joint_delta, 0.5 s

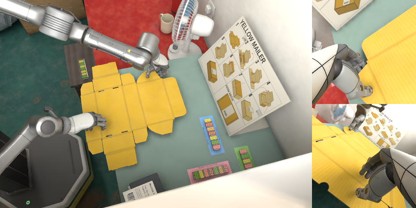R joints -17 12 -44 108 -42 -48 53, 414 -89 807, 27 2 -96, 96 8 27, 33, tips 15 26 134, 25 76 136, 6 75 135, -11 76 131. L joints 48 5 -41 44 22 -68 42, 724 85 809, -35 4 -94, -94 -7 34, 41, tips 14 -22 134, 25 -80 135, 7 -80 135, -11 -80 131. Torso joints 863. Base. Camera 499 -553 1823, 17 43 -89, 96 -29 4

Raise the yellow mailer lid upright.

R674495534489788267377501t500500500i500500500m500500500 L498501501507499497501501t500500500i500500500m500500500r500500500 B500500500
